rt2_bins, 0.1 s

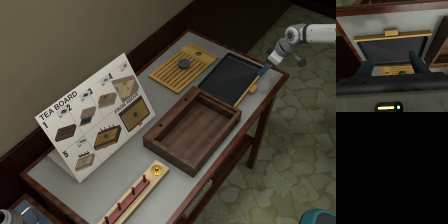R 642 -273 160, 38 -5 -93, 12 99 0, 75. Base. Camera 439 910 1224, 32 -56 -76, -88 -48 -1

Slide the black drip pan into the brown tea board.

0 128 128 118 128 128 128 81 128 128 128
